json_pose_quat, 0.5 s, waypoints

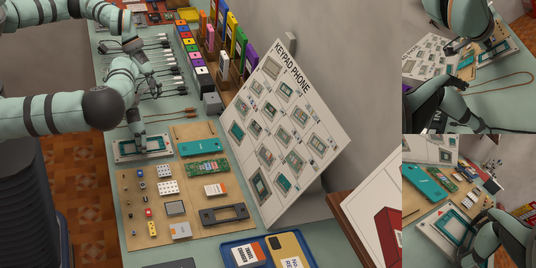R 506 -150 20, 10 0 -99, 0 -100 0, 33, tips 13 9 91, 12 72 95, 5 38 52. L 546 36 72, 0 0 -100, -57 82 0, 81, tips 13 10 103, 18 -89 104, 3 -90 105. Base. Camera 396 -1106 922, 21 71 -67, 97 -25 4
{"right": {"position": [0.506, -0.150, 0.020], "rotation": [0.001, -0.999, -0.001, -0.050], "gripper": 0.033, "thumb": [0.013, 0.009, 0.091], "index": [0.012, 0.072, 0.095], "middle": [0.005, 0.038, 0.052]}, "left": {"position": [0.546, 0.036, 0.072], "rotation": [0.000, -0.298, 0.955, 0.000], "gripper": 0.081, "thumb": [0.013, 0.010, 0.103], "index": [0.018, -0.089, 0.104], "middle": [0.003, -0.090, 0.105]}, "base": [0.000, 0.000, 0.000]}

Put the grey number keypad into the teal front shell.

{"right": {"position": [0.504, -0.151, 0.036], "thumb": [0.013, 0.007, 0.092], "index": [0.012, 0.071, 0.093], "middle": [0.005, 0.036, 0.058]}}
